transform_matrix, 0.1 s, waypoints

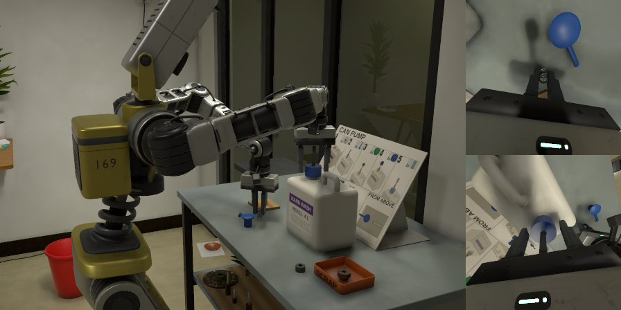R 529 24 201, 0 0 -100, -93 36 0, 62. L 434 185 27, 0 0 -100, -71 71 0, 16. Base. Camera -209 -1184 612, 36 90 -26, 93 -38 -1
right matrix: -0.360 -0.933 0.000 0.529 -0.933 0.360 0.001 0.024 -0.001 0.001 -1.000 0.201; gripper: 0.062
left matrix: -0.708 -0.706 0.001 0.434 -0.706 0.708 0.001 0.185 -0.002 0.000 -1.000 0.027; gripper: 0.016
base: 0.000 0.000 0.000

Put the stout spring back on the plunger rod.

right matrix: -0.353 -0.936 -0.001 0.529 -0.936 0.353 0.003 0.024 -0.002 0.002 -1.000 0.240
left matrix: -0.699 -0.716 -0.001 0.434 -0.716 0.699 0.000 0.185 0.001 0.001 -1.000 0.027; gripper: 0.009
